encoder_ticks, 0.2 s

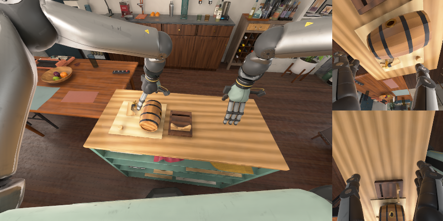R joints -37 135 32 116 -61 25 -22, 479 -323 174, 0 0 -100, -99 17 0, 126, tips 0 -75 145, 23 74 147, 0 74 147, -23 74 147. L joints 119 3 -121 87 -74 19 132, 580 61 166, 15 22 -96, -80 59 1, 126, tips 0 76 145, 23 -96 135, 0 -74 146, -23 -102 129. Torso joints 754. Base. Camera 132 -7 606, 63 -4 -77, -6 -100 0
1629,3585,2409,3364,1354,2329,1800,126,0,-75,145,23,74,147,0,74,147,-23,74,147,3402,2085,675,3040,1201,2267,3548,126,0,76,145,23,-96,135,0,-74,146,-23,-102,129,754,0,0,2048

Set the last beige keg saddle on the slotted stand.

1629,3585,2408,3365,1354,2329,1800,126,0,-75,145,23,74,147,0,74,147,-23,74,147,3376,2089,650,2973,1182,2274,3575,126,0,75,145,23,-100,131,0,-73,146,-23,-102,130,754,0,0,2048
